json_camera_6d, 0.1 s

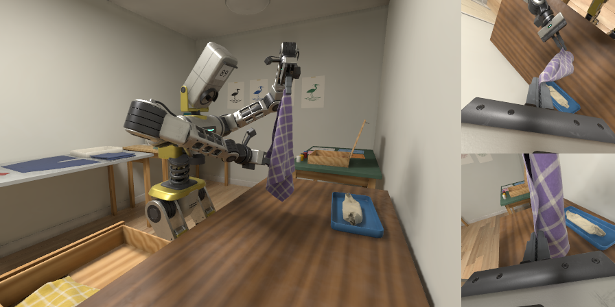R 137 29 900, 69 18 70, 70 7 -71, 2. L 221 -234 885, -9 94 -34, 4 35 94, 2. Base. Camera 1203, 0 -99 -17
{"right": {"position": [0.137, 0.029, 0.900], "rotation": [0.175, -0.981, 0.082, 0.698, 0.065, -0.713], "gripper": 0.002}, "left": {"position": [0.221, -0.234, 0.885], "rotation": [-0.995, -0.066, 0.072, 0.045, 0.347, 0.937], "gripper": 0.002}, "base": [0.000, 0.000, 0.000]}

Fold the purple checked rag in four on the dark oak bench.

{"right": {"position": [0.121, 0.024, 0.890], "rotation": [0.220, -0.959, 0.179, 0.712, 0.032, -0.702], "gripper": 0.000}, "left": {"position": [0.215, -0.232, 0.902], "rotation": [-0.997, -0.075, -0.032, -0.054, 0.324, 0.945], "gripper": 0.000}, "base": [0.000, 0.000, 0.000]}
